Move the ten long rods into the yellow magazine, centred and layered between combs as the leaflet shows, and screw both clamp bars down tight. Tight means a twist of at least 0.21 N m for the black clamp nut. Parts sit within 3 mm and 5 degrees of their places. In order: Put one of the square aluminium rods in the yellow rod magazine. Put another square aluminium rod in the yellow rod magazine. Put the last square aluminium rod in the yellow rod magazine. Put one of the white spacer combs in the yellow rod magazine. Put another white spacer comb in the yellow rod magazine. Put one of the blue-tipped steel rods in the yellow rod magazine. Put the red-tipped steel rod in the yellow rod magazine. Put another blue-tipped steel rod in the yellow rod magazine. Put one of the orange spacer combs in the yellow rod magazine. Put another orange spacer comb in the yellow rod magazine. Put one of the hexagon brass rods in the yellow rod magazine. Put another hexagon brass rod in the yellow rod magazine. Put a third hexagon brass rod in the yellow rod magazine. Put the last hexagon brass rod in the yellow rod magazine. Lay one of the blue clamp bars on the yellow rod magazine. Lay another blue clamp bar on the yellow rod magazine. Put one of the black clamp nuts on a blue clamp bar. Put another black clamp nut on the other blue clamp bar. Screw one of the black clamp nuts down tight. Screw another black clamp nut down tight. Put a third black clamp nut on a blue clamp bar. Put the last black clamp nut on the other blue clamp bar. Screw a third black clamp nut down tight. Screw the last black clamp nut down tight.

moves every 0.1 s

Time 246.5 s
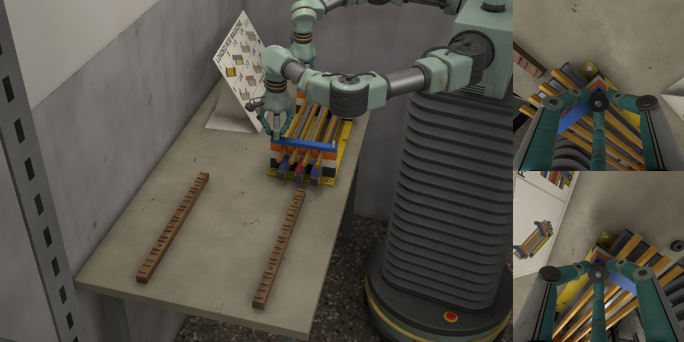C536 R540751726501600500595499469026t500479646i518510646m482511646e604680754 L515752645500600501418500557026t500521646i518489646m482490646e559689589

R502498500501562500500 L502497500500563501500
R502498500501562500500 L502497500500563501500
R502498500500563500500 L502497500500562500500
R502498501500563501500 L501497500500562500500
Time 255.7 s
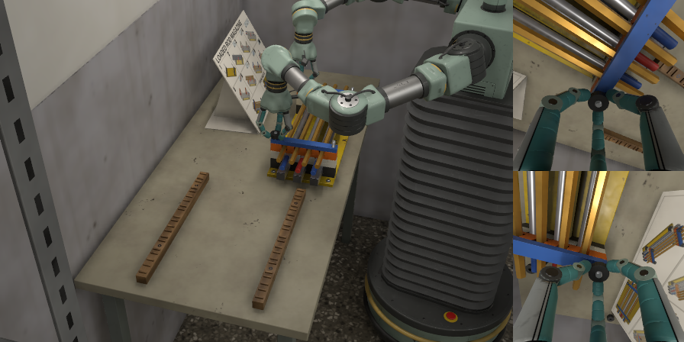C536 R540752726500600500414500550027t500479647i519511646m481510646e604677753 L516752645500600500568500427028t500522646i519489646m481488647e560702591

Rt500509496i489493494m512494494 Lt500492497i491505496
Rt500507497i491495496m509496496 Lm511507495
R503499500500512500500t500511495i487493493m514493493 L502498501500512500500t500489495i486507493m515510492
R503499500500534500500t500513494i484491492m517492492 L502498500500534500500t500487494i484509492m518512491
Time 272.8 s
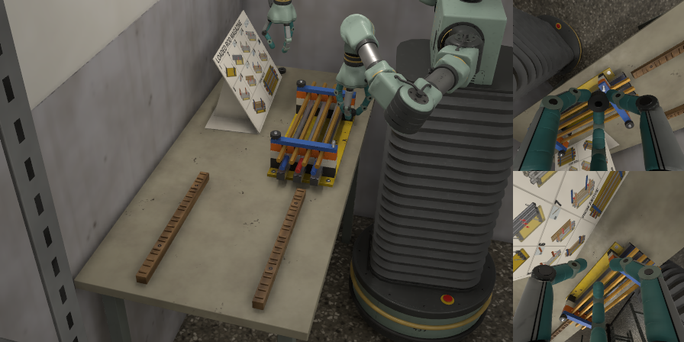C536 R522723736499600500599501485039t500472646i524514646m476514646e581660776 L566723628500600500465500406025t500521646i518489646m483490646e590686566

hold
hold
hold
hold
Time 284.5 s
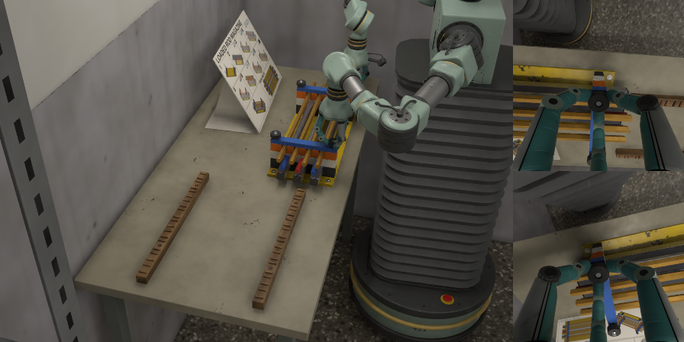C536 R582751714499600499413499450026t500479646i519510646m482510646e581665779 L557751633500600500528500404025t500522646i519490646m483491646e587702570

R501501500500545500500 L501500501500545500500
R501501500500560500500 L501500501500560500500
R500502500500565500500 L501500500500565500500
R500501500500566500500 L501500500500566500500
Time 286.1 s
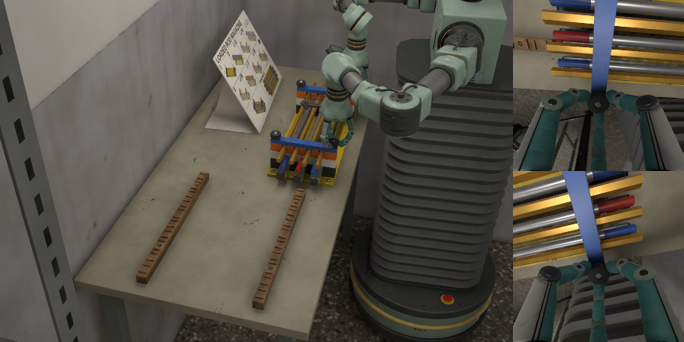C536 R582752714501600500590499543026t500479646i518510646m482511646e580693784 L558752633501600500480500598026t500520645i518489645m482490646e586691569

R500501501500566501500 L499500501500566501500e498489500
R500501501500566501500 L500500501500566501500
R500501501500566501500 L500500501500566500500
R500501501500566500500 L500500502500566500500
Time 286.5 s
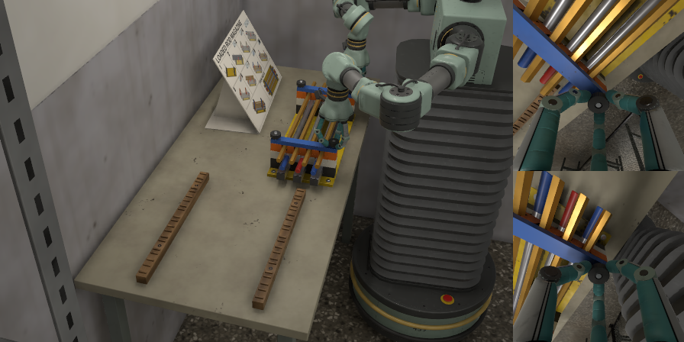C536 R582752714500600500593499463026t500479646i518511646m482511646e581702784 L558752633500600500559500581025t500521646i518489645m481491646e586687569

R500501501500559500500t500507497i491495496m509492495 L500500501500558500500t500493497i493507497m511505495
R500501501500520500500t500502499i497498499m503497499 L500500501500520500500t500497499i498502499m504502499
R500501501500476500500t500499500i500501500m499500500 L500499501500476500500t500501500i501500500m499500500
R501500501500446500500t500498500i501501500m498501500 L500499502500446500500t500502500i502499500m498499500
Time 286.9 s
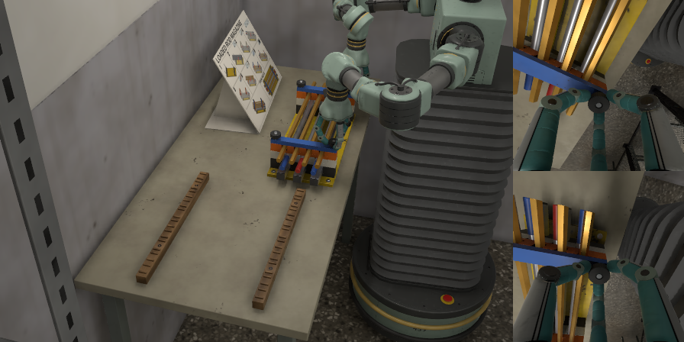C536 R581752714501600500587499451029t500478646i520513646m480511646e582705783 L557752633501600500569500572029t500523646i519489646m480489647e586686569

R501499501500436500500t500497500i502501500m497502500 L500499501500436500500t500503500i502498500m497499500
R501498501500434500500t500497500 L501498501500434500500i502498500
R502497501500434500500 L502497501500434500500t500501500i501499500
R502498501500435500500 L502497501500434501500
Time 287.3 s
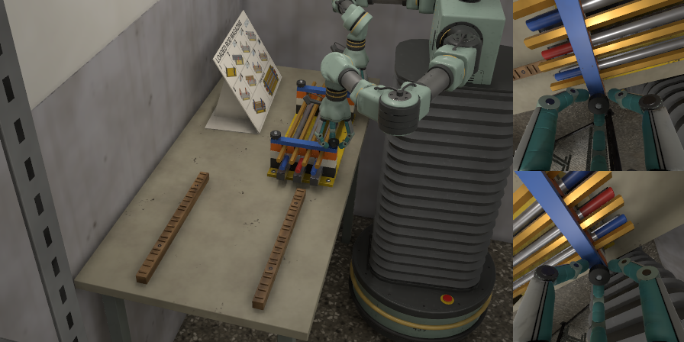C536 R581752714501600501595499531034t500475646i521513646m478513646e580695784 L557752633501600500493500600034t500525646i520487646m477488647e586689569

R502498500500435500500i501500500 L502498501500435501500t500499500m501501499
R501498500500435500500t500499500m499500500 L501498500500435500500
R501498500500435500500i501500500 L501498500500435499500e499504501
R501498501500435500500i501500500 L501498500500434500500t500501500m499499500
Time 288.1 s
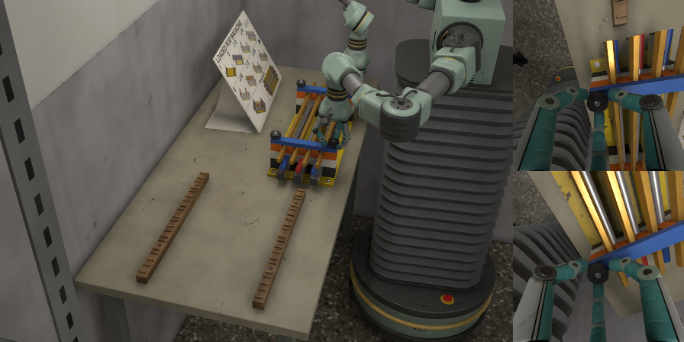C536 R581752714499600501460499591037t500473646i523513646m477513646e580678782 L557751633500600501401500483035t500525646i521487646m477488646e587694569

R501499501500435500500 L501499501500435500500m500499500
R502499501500435500500 L501499501500434500500
R502499501500435500500 L501498501500434500500t500501501i501500501
R501498501500434500500 L502498501500435500500
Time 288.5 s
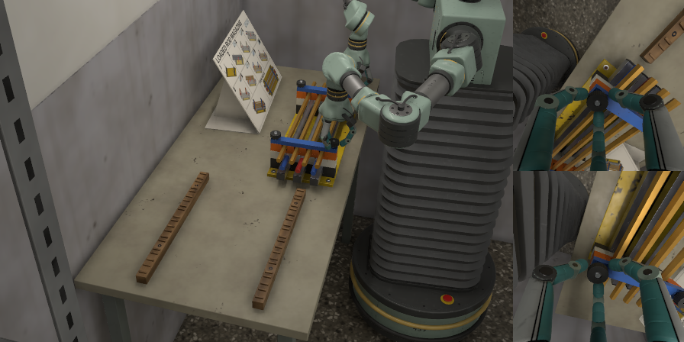C536 R582752714499600500405499532037t500473646i523513646m477513646e580671781 L557751633500600501446500416037t500526646i523487646m477487646e587698569

R501499501500435500500t500503500i497498500m503498500 L502498501500435500500t500497500i498501500m503501500
R501499500500435500500i496498500m504498500 L501499501500435499500t500495500i496502500m504502500
R501499500500439500500t500503500 L501499501500438499500t500495500i496502500m504502500
R501499501500458500500t500503500i496498500m504498500 L501499501500457500500t500501500i496502500m504502500
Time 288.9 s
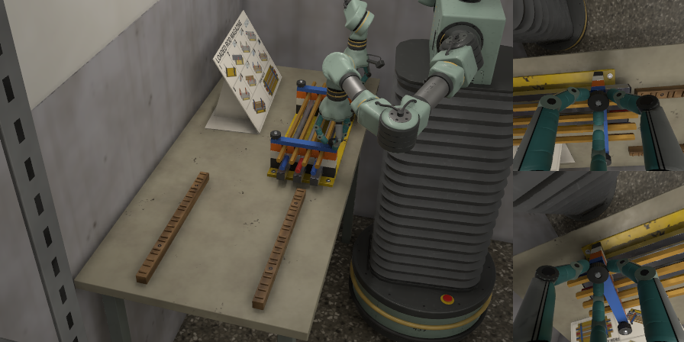C536 R582752714499600500411499454030t500476646i519511646m480511646e581665779 L557751633500600501523501403030t500523647i520488647m480489646e587702570

R501498501500479500500t500499500i496498500m504498500 Lt500501499i496502500m504502500
Ri500499500m501500500 Li500499500m504502500
R501499501t500504498i495496497m505497497 Lt500497499i497501499m502501499
Rt500509497i490493494m510494494 Lt500493498i493503497m506503497
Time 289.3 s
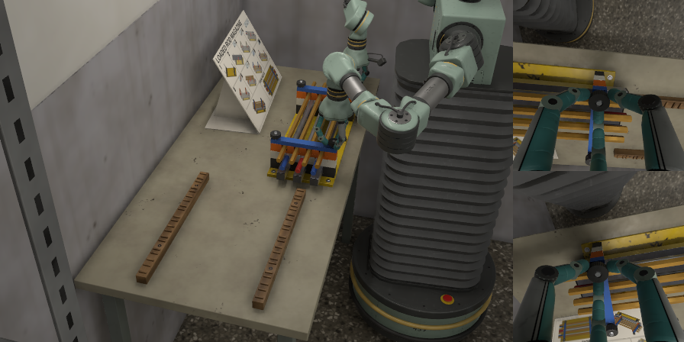C536 R581752714499600499416499445028t500476646i518511647m482510646e581663778 L557752633499600500532501405028t500524646i520489647m482490647e587703570

R502499501500504500500t500508498i490494495m509495496 L501498500500504500500t500491497i489506495m509505495
R502499501500523500500 L501498500500522500500
R501499501500544500500 L501498501500543500500
R501499501500558500500 L501498501500557500500
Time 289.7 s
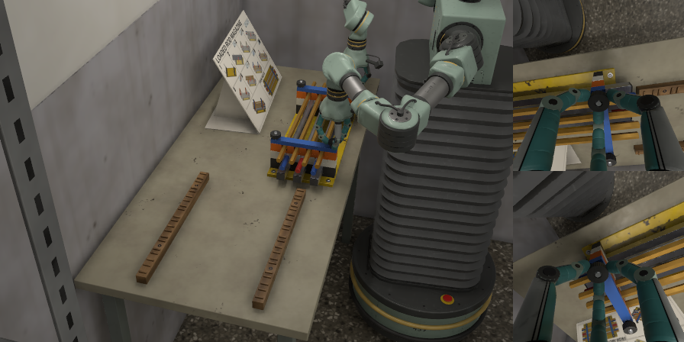C536 R581752714500600500403500477027t500477646i518511646m483511646e581665779 L557752633500600501499501400026t500522646i519489646m483490646e587701570

R501499501500562500500e498518507 L501498501500562501500
R501499501500562501500t500508497i490493496m509494496 L501498501500563501500
R501499501500563501500t500509497i489492495m510493495 L501498501500563501500t500492497i489508494m510505495
R501499501500563501500t500510496i488492494m511493494 L501498500500563500500t500491497i488509494m511506495
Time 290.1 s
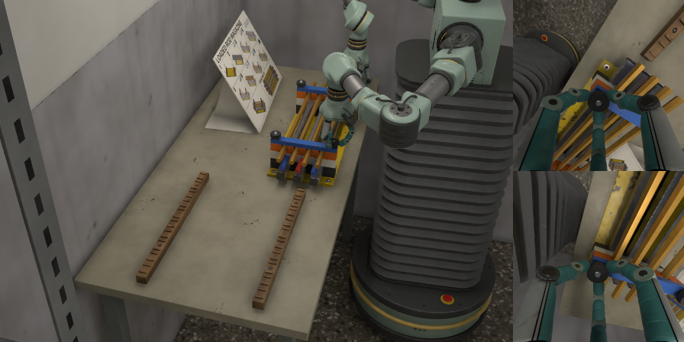C536 R582752714499600501416499554027t500477646i518511646m483510646e580671781 L558752633500600501428500431026t500522646i519489646m483490646e587698569

R501499501500563500500m511492494 L501498500500563500500t500490496i487509493m513506494
R501499501500562500500 L501498501500563500500
R501499501500562501500t500509497i490493495m509494496 L501498501500562501500i487510493
R501499501500563501500t500510496i489493494m511493495e500523506 L501498500500562501500e499488500
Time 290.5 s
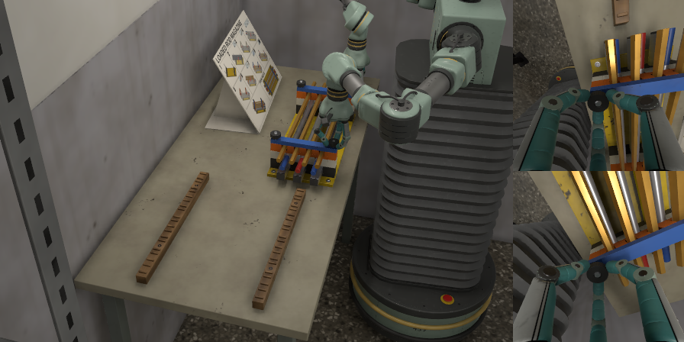C536 R582752714500600501479499598027t500477646i517511646m482510646e580678782 L558752633500600501400500503026t500521646i518488646m483490646e587695569

R501499501500563501500i488492494m512493494 L501498500500563501500
R500499501500563500500 L500498500500563500500
R500499501500563500500 L500498501500563500500
R500499501500563500500 L500498501500563500500
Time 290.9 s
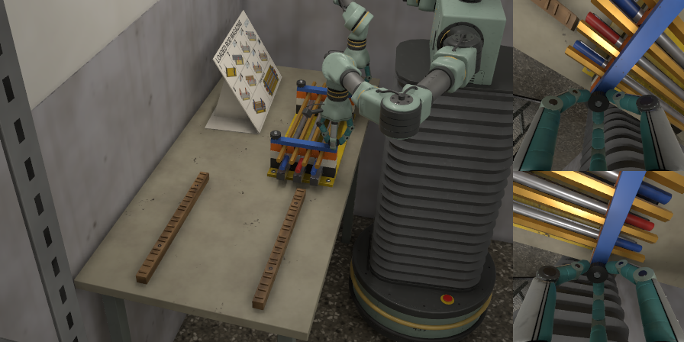C536 R582752714501600500556499583026t500477646i517511646m482510646e580686784 L558752633501600500433500574026t500521646i518488646m483490646e587691569

R500499501500563501500 L500498501500563501500
R500499501500563501500 L500498501500563501500
R500499501500563501500 L500498501500563500500
R500499501500562500500e502524499 L500498501500563500500
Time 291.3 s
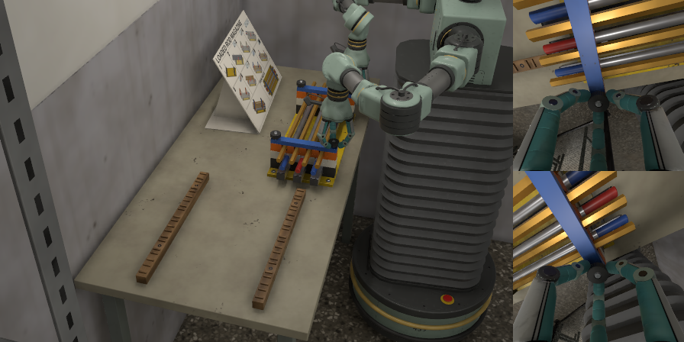C536 R582752714501600500596500528027t500477646i517512646m482511646e580694784 L558752632501600500496500600026t500522646i518489646m483490646e587689569

R500499501500562500500 L500498501500562500500
R501499501500563500500 L500498501500562501500
R501499501500563500500 L500498501500563501500
R501499501500563500500 L500498501500563500500i488509494m514505493
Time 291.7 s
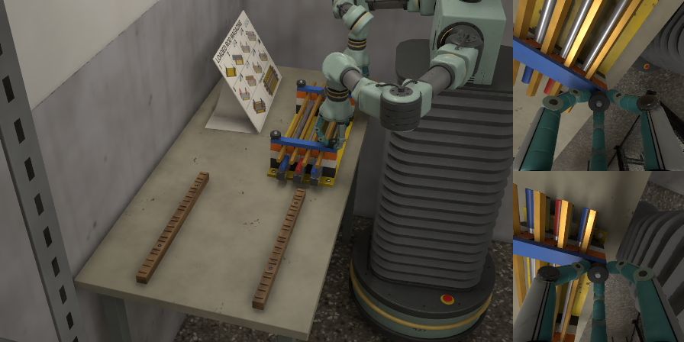C536 R582752714501600499582499442027t500478646i517512646m483511646e581703784 L557752632500600500576500565026t500522646i518489646m483490646e587687569

R501499501500555500500t500507497i492493496m509493496 L500498502500556500500t500492497i491507495m511504495
R501499501501517500500t500502499i497498499m503497499e499499499 L501498502500518500500t500497499i497502499m504501499
R501499502501474500500t500499500i501500500m499500500 L501498502500475500500t500501500i500499500m499500500
R501498502501445500500t500498500i501501500m498501500 L501498501500445500500t500502500i502499500m498499500
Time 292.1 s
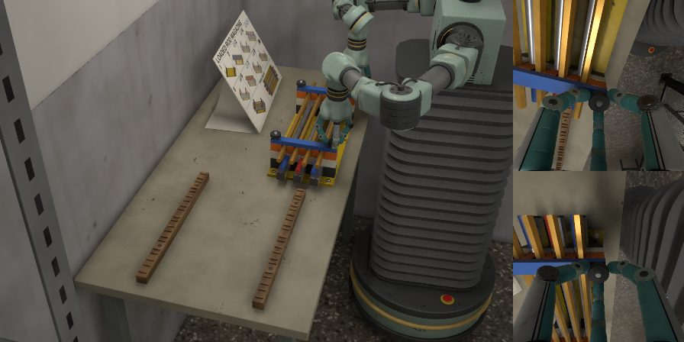C536 R582752714501600500575499433029t500477646i518514647m481511647e581704783 L557752632500600500583500556029t500524646i519488647m481489647e586686569

R501498502500436500500t500497500i503500500m498503500 L501498501500436500500t500503500i503498500m497499500
R501498501500434500500 L502498501500435500500e500504499
R501498501500434500500t500499500 L502498501500435500500i502499500
R502498500500435500500 L502497501500435500500t500499500
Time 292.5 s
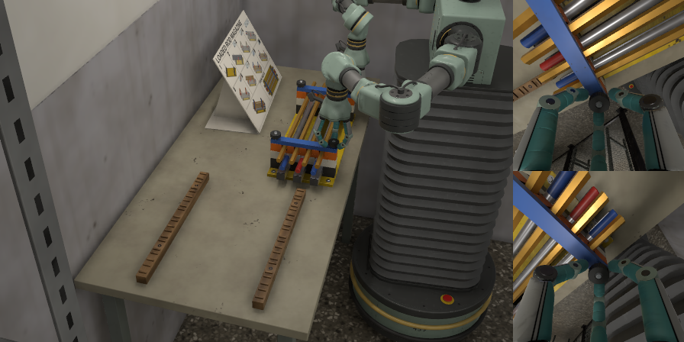C536 R582752714501600501599499511034t500474646i520514647m479514647e580694784 L557751633500600500515500599034t500526646i521487646m478488647e587688569

R501498501500435500500 L502498501500435500500
R501499501500435500500i502501500m499500500 L502498501500435500500
R501499501500435500500m498500500 L501498501500435500500
R502499501500435499500i502500500 L501498501500435500500t500501500i501500500m499499500
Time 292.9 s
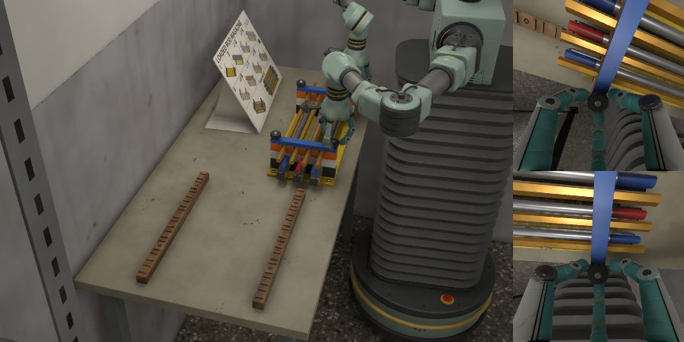C536 R582752714500600501559499580036t500474646i522514647m478514647e580685783 L557751633500600501437500578034t500525646i522487646m478488647e587691569

R502498501500435499500t500499501 L501498501500435500500
R501498501500435500500 L502499501500436500500
R501498500499435500500e501483499 L501498501500436500500t500501500m499499500
R501499500499435500500 L501498501500435499500i501500500
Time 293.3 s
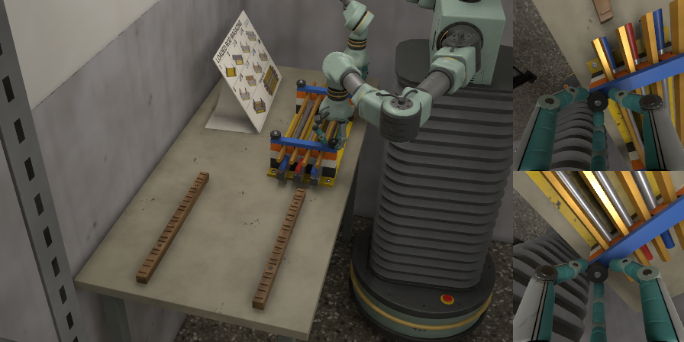C536 R582751714500600501481499598037t500473647i523514647m477514647e580677782 L557751633500600501400500507036t500526646i522487646m477487647e587694569

R501499501500435500500 L501498501500435499500
R501499501500435500500 L501499501500435500500
R502499501500435500500 L502499501499436500500e498505502
R502499501500435500500 L502499501499435500500
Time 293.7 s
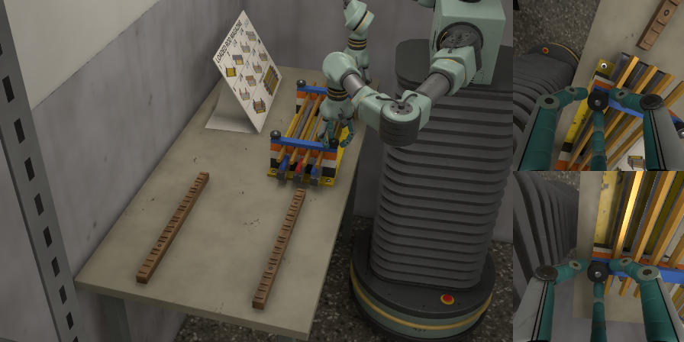C536 R582751714499600500415499552037t500473647i523514647m477514647e580670780 L557751633500600501427500431037t500526646i523487646m477487647e588697569

R501499501500435500500 L501498501500435500500
R501498501500435500500 L501498501500435500500
R501498501500435500500t500505500i496497500m504497500 L501499500500436500500t500496500i497502500m504502500
R501499501500435500500t500506500i495497500 L501499500500436500500i496502500m505503500
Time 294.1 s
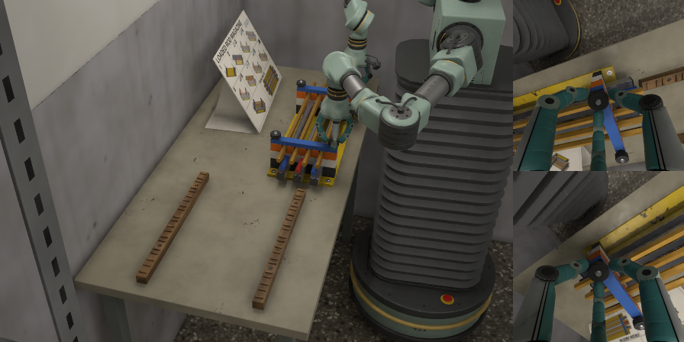C536 R582751714499600500404499472033t500476647i521513647m479513647e581664779 L557751633500600500501500400033t500524646i522488647m479488647e587700570

R501499501500438500500t500506500i495497500m504497500 L501499501500439500500t500495500i496502500
R501499500500458500500i499499500m505497500 L502498501500458500500t500495500i498501500m505503500
R501499501500480500500t500501499i500499499m505497500 L501499501500480500500t500501500i500499500m505503500
R501499501500495500500t500505498i495495497m504498498 L501499501500495500500t500498499i497501499m503502499
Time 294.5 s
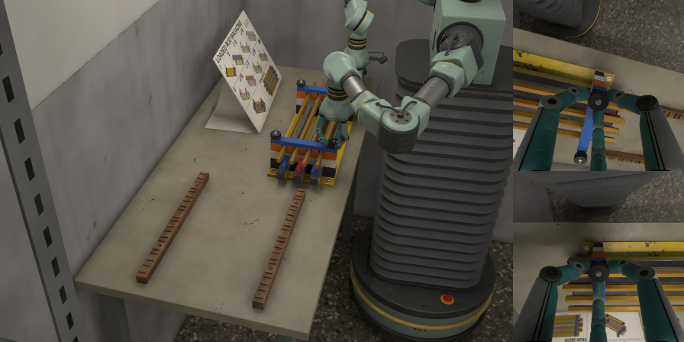C536 R582751714499600499428499431029t500477647i520513647m482510648e582660777 L557751633499600500547501412029t500523647i521488647m483489648e588702570

Rt500509496i489492495m509496495 Lt500494498i492504497m507505496
Rt500510496i487492494m510495494 Lt500490496i489507495m509506494
L502498501
hold
R502498501500512500500t500510496i488491494 L502498501500512500500
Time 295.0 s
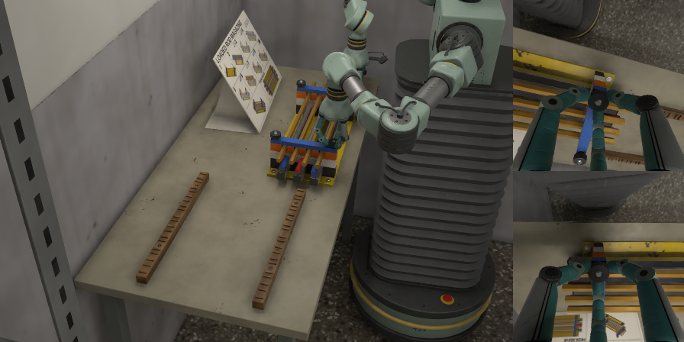C536 R582752714500600500428499431027t500479647i519512647m482510646e582660777 L557751633500600500546500411026t500522646i519489646m483490646e587703570

R502498501500533500500m510495495 L502498502500533500500
R502498501500552500500i487491494 L501498502500552500500m510506496
R502498501500561501500m510494495 L501498502500561501500i491508496m511506495
R502498500500562501500t500511496m511494495 L502498502500562501500t500490496i491508495m512506494
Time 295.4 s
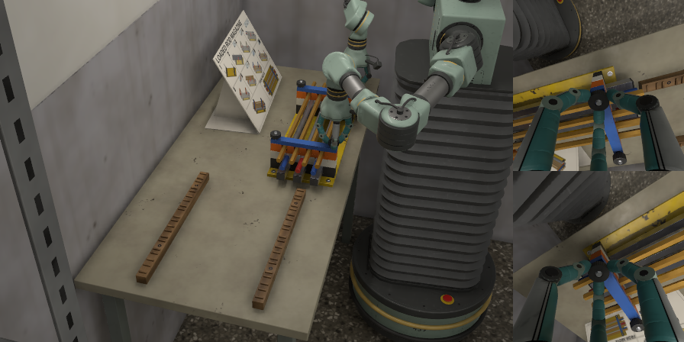C536 R582751714499600500401499487027t500479647i519512647m483510646e581664779 L557751633500600500485500401026t500522646i518489646m483491646e587700570

R502499500500563501500t500512495i485490493m512493494 L502498502500562501500t500489496i489509495m513506494
R502499500499563500500i484490492m513492493 L502498502500563500500i488509494
R502498500499563500500t500512495 L502498502500563500500t500488495
R501498500500563500500i485490493 L502498501500563500500
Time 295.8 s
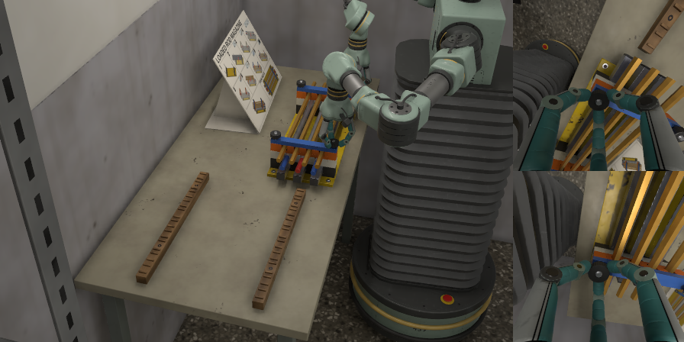C536 R582752714500600500422500562026t500479647i518512647m482510646e580670781 L558751633500600500419500442026t500522647i519490646m484491646e587697569

R501499500500563500500e498520505 L502498501500563500500
R501498500500563501500 L502498501500563500500
R501498500500562501500 L502498502500563500500
R501499500500562500500 L502498501500563500500
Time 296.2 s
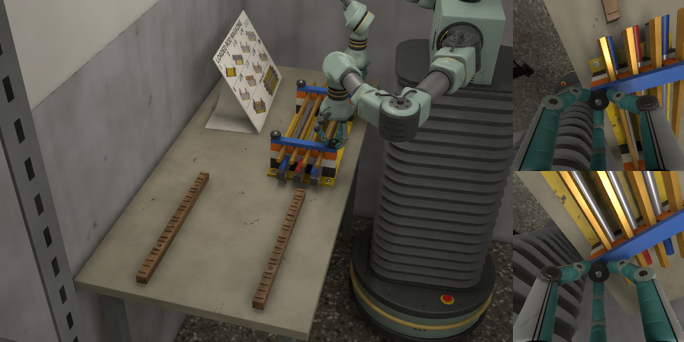C536 R582752714500600501490499599026t500479647i518512647m482510646e580677782 L558751633501600500402501518026t500522646i519490646m484490646e587694569

R501499500500563500500 L502498501501563500500
R501498500500563500500i486489492m514493493 L502498501501563500500
R501498500500563500500 L502498501500562500500i487509493m511508494
R501499500500563500500e500525503 L502498501500563501500e499490500
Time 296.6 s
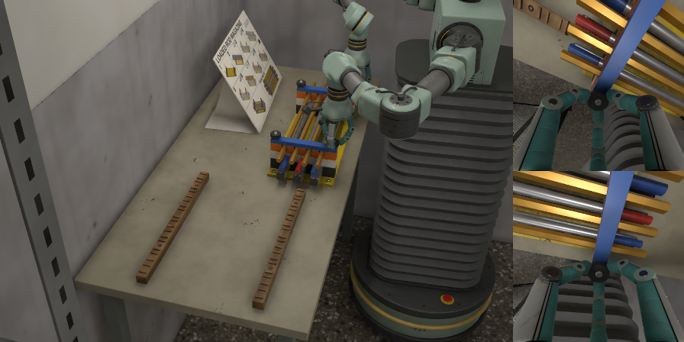C536 R582752714501600501564499576026t500479647i519512647m483511646e580684783 L558751633501600500444500583026t500521646i519489646m484490646e587692569

R500499501500563501500 L502498501500563501500
R500499501500562501500 L502498501500563500500
R500498501500562500500 L502498501500563500500
R501498501500562500500 L502498501500563500500
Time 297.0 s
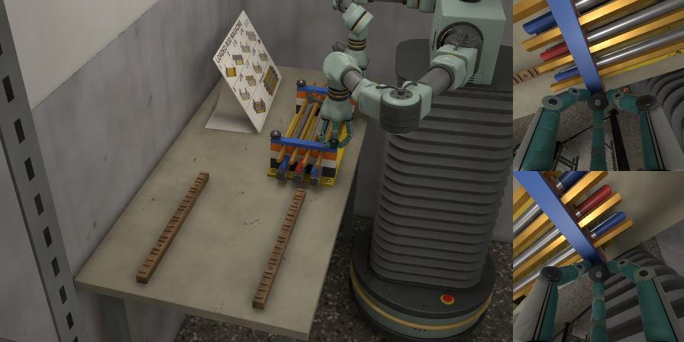C536 R582752714501600500600499508026t500479647i519512647m483511646e580692784 L558752632500600500520500598026t500521646i519489646m483490646e587688569

R501499501500563500500 L502498500500563500500
R501499501500563501500 L502498500500563500500i488511493
R501498501500563500500 L501498501500563500500
R501498501500539500500t500506498i492494497m507496497 L501498501500539500500t500495498i494506497m506504497
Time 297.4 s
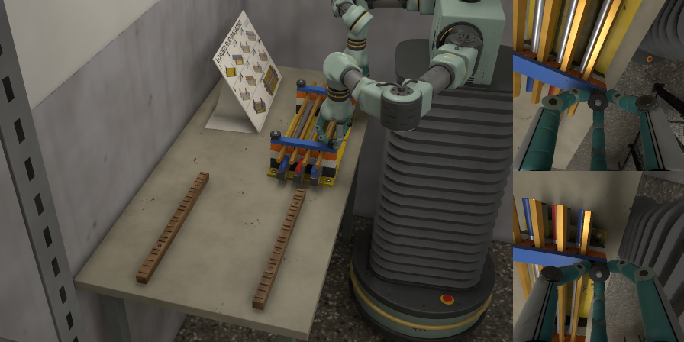C536 R582752714501600499575499434026t500479647i519512647m483511646e581701784 L558752632500600500584500554026t500521646i519489646m483490646e587686569

R501499501500496500500t500501500i499500500m500499500 L502498501500496500500t500501500i499500500m501500500
R501498501500458501500t500499500i501501500m499501500e498486500 L502498501500459500500t500502500i501499500m499499500
R502498501500441500500t500497500i502501500m498502500 L502498501500441499500t500503500i502498500m498499500e497505502
R502499501500437500500t500496499i503501499m497502499 L501499501500437499500t500503500i503498500m497500500
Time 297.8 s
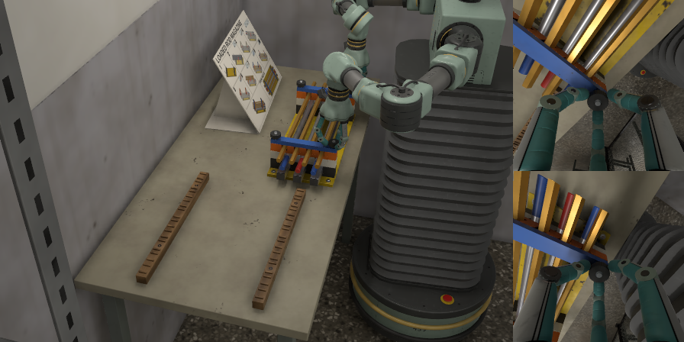C536 R582751714501600500597499476032t500477647i521514647m480512647e581698784 L558751632501600500550500586031t500524646i521487647m481488647e587687569

R501499501500437500500t500495500i503501500m496502500 L501498502500437500500
R501499501500437500500t500497500i502500500 L501499502500437500500i501499500m496498500
R502499501500437500500i501499500 L501498501500437500500t500501500
R502498501500437500500m499500500 L501498501500437500500
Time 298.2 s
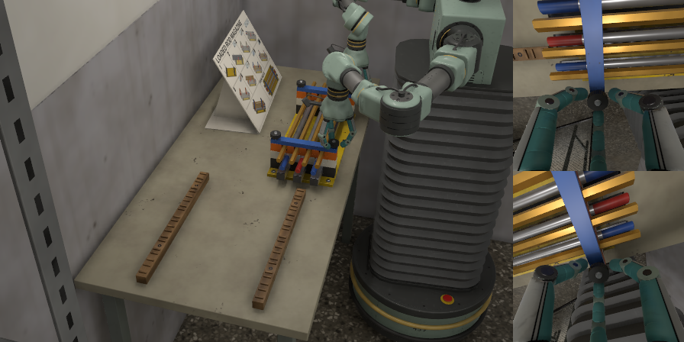C536 R582752714500600501585499553038t500473647i523514647m477514647e580689783 L558751633501600501473500596036t500526646i523486647m477487647e587690569

R502498501500437500500 L501498501499437500500t500501500
R501498501500437500500 L502499501499437500500
R501499501500437500500 L501499501500437500500e499504501
R501499501500438500500 L501499501500438500500i501500500
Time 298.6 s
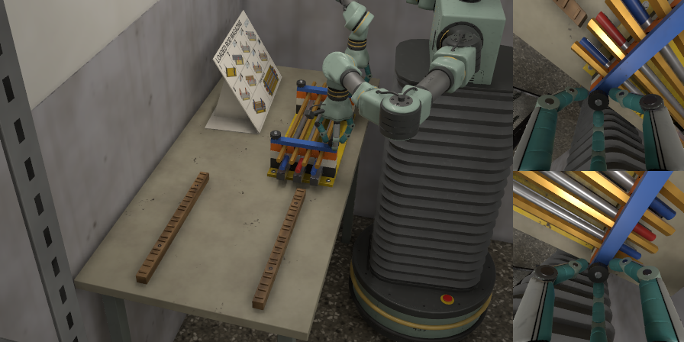C536 R582752714500600501520499598038t500473647i523514647m477513647e580680782 L558751633500600501412500547037t500527646i523486647m477486647e587692569

R502499501500438500500 L501498501500438500500
R502499501500437500500 L501498501500437500500
R502499501500437499500 L502499501500437500500
R501499500500437499500 L502499501500437500500
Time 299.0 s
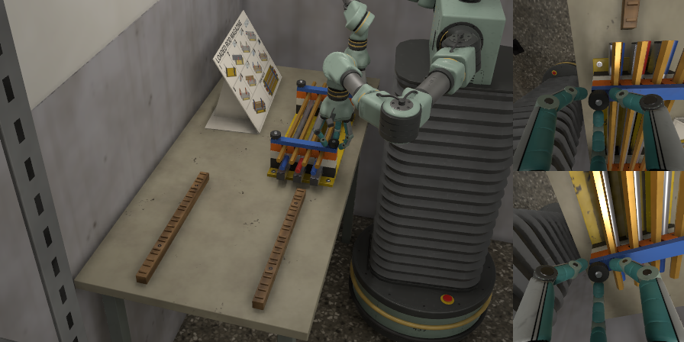C536 R582752714499600501444499583038t500473647i523514647m477513647e580673781 L558751633500600501405500470038t500527646i524486647m477486647e587694569

R501498500500437500500 L501499501500438500500
R501498501500437500500e501489497 L501498501500437500500
R501498501500437500500 L501498501500437500500
R501499501500438500500 L502498501500437499500
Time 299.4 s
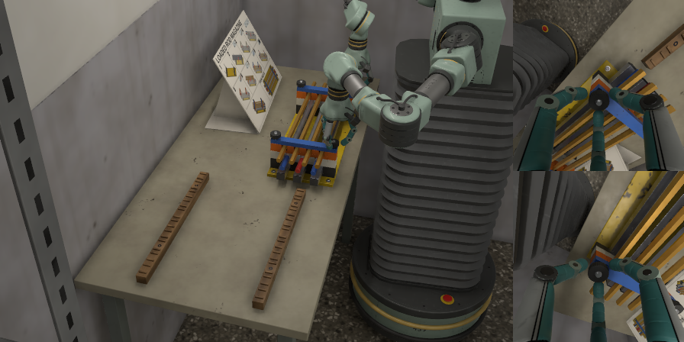C536 R582751714499600500402499517038t500473647i523514647m477513647e580668779 L558751633499600501455501411038t500527646i524486647m477486647e588697569

R501499501500437500500 L502499501500438499500
R501499501500437500500t500506500i495497500m504497500 L501499500500438500500t500495500i495503500m505503500
R501499501500437500500 L501499500499437500500
R501499501500449500500t500506500i495497500m504498500 L501499501500449500500t500495500i495503500m505503500
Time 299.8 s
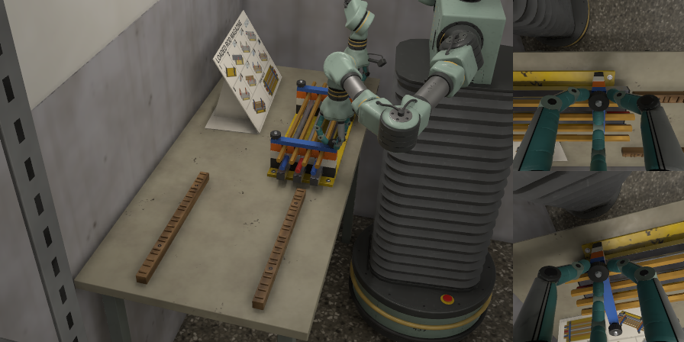C536 R582752714499600500419499442030t500477647i519512647m480511647e581662778 L558751633500600500532500405030t500523647i520488647m480488647e588701570

R501499500500470500500t500501499i494496499m504498500 L501499501500470500500t500499500i495503500
Rt500500499i499499499m505498500 Lt500500499i495503500m501501500
R501499501t500506498i494496497m505498498 Lt500495498i495503497m506504497
Rt500511496i490493495m509495495 Lt500492497i491505495m511507495
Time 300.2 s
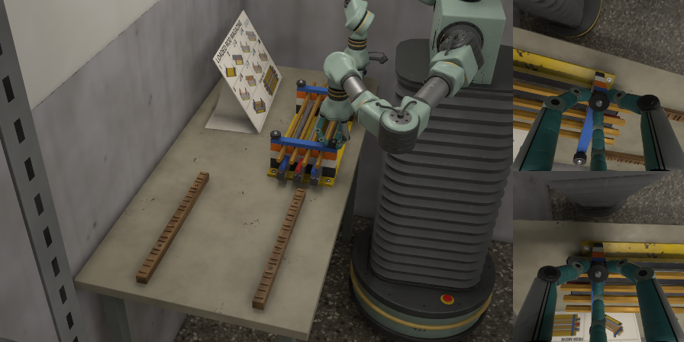C536 R582752714499600499430499429028t500478647i518511647m482510647e581661777 L558751633500600500548501412027t500522646i518490647m481488647e588703570

Rt500511496i489493495m509495495 Lt500491497i490505494m511508494
Lm511507495
R501499501500504500500 L502498501500504500500
R501499501500522500500 L502498501500522500500
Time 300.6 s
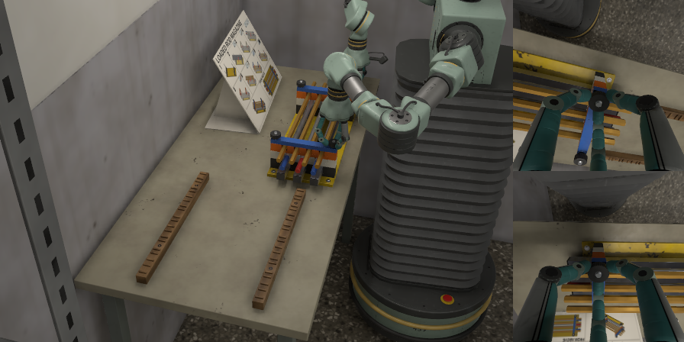C536 R582752714499600500427499431027t500479647i518511647m482511646e581661777 L558751633500600500545500411026t500521646i518490646m481489647e588703570

R501499501500543500500 L502498501500543500500
R501499501500558500500 L502498501500558500500
R501499501500562500500 L502498500500562500500
R501498501500563501500i488493494m508493495 L502498500500563500500t500491497i490506495m513507494
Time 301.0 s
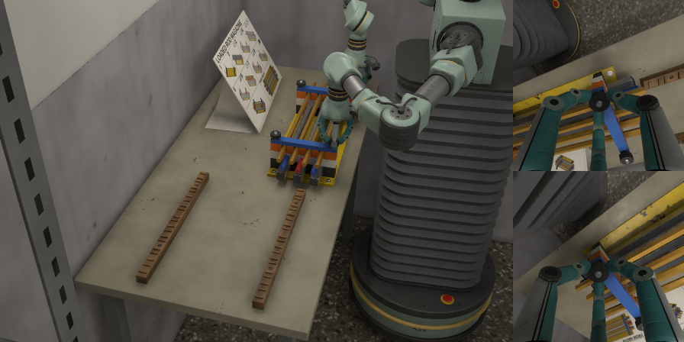C536 R582752714500600500400500495026t500478647i519510647m482511646e581665779 L558751633500600501476501403026t500522646i517489646m481489647e588700569

R501499501500563501500t500511496i487493494m510492495 L502498500500563500500t500490496i489507494m514507493
R501499501500563501500t500512495i485492493m511492494 L502498500500563500500t500489495i488508493m516508492
R501499501499563500500t500513495m511491494 L502498500500563500500i488508494
R501499501499563500500 L501498500500562500500t500489496
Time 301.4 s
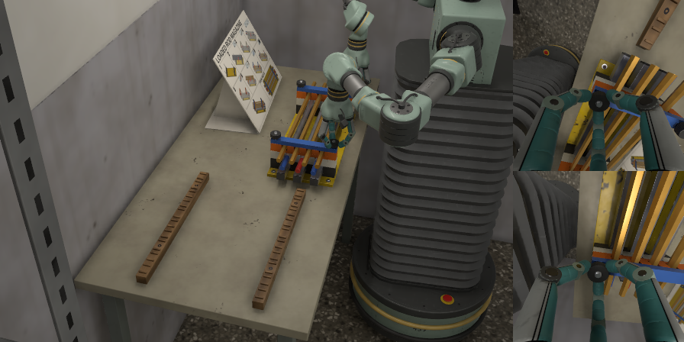C536 R582752714500600500427500568026t500478647i518510647m482510646e580671781 L558752632500600501414501450026t500521646i517490646m481489647e588697569

R501498501500563500500 L501498500500562500500
R502499501500562500500m512492494 L501498500500563501500
R502499501500562501500 L501498500500563501500
R502499501500563501500 L501498500500563500500
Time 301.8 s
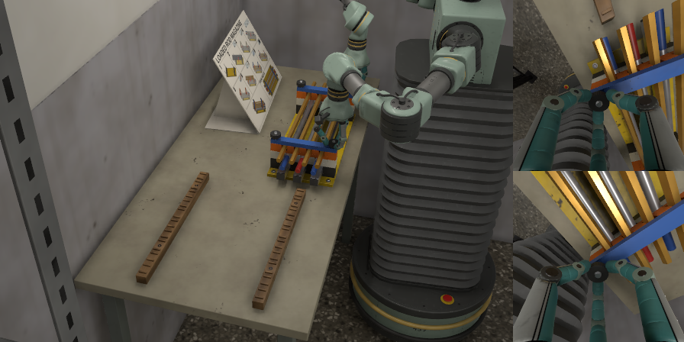C536 R582752714500600500498500600026t500478647i517510647m482510646e580677782 L558752632500600501404500527026t500521646i518490646m482489647e588694569

R502499501500563500500t500512496i488493494m511493495 L501498500500563500500e497489502
R501499501500563500500t500513495i486492493m512492494 L501498501500563500500
R501499501500563500500 L501498501500562500500
R502499501500563500500 L501498501500562500500
